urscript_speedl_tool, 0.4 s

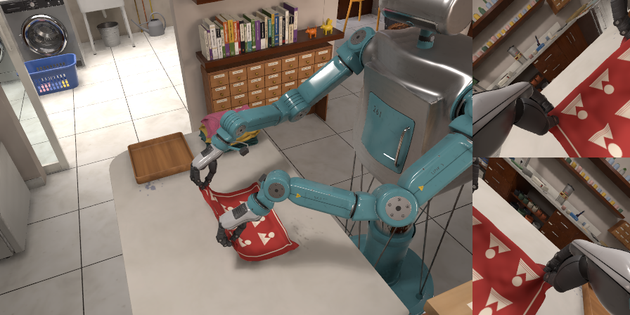R -159 792 894, -10 99 -9, -92 -13 -38, 0, tips 15 45 122, 22 56 125, 4 52 124. L -69 802 669, -13 99 0, 95 13 29, 0, tips 15 -45 122, 19 -57 125, 4 -55 124. Base. Camera 899, -4 61 79, 100 7 0

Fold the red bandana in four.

speedl(in_tool([0.000, 0.000, 0.000, 0.00, 0.00, 0.00]), a=5) # right
rq_move(255) # right
set_thumb([0.000, 0.000, 0.000]) # right
set_index([0.000, 0.000, 0.000]) # right
set_middle([0.000, 0.000, 0.000]) # right
speedl(in_tool([0.001, 0.000, 0.000, -0.02, 0.00, 0.00]), a=5) # left
rq_move(255) # left
set_thumb([0.000, 0.000, 0.000]) # left
set_index([0.000, 0.000, 0.000]) # left
set_middle([0.000, 0.000, 0.000]) # left
set_base([0.155, 0.000, 0.000])
